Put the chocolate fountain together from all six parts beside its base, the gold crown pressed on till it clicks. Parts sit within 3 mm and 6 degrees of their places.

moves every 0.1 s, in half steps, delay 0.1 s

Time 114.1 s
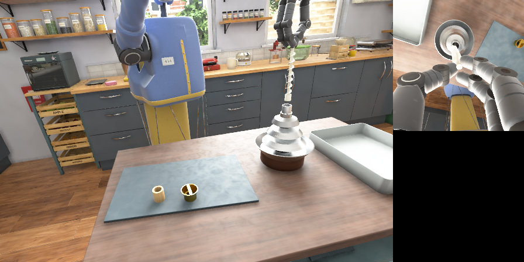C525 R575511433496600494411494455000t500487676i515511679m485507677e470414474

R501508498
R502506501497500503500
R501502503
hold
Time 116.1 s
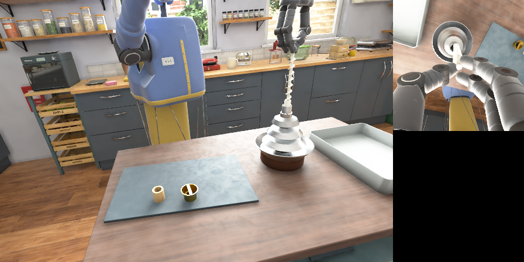C525 R575515433495600492411492455000t500487676i515511678m485507677e472415473

R497498497
R497498492
R495498491
R496496494
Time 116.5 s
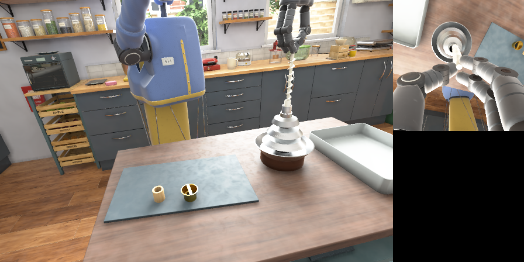C525 R574515431495600492411492455000t500487676i515511678m485507677e471415473

R497494497
R500494500
R502494505
R502494510
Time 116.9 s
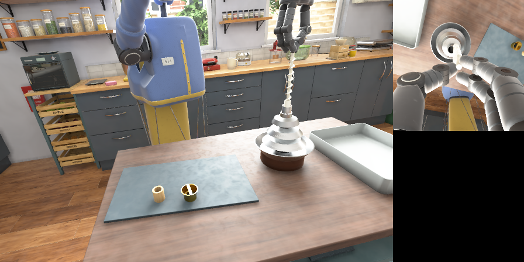C525 R574515430495600492411492455000t500487676i515511678m485507677e471415473

R502494510
R502496510
R502498510
R502498510
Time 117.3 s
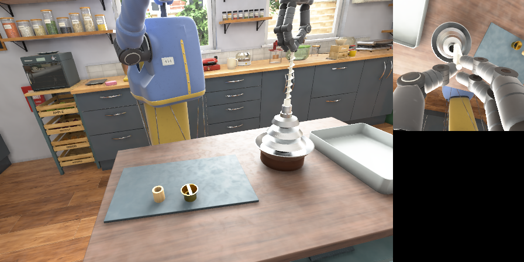C525 R574514431495600492411492455000t500487676i515511678m485507677e471415473

R503498508
R503496508
hold
hold
